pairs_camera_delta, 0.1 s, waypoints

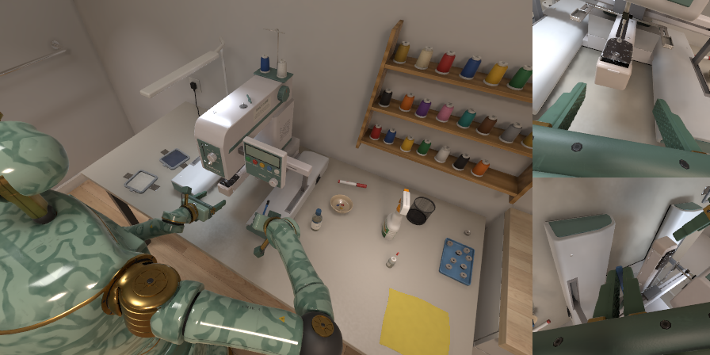R -15 150 939, -29 -1 96, -89 -37 -27, 7. L -207 82 1061, 47 -30 83, 86 35 -36, 84. Base. Camera 1014, -1 -67 -74

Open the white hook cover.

R: position x=+0 y=+0 z=+0 rotation rx=-0.1 ry=+0.1 rz=+0.3 grip=-6 | L: position x=+10 y=-8 z=+21 rotation rx=-0.3 ry=+0.0 rz=+0.3 grip=-5 | base forward=+0 left=+0 turn_left=+0.0
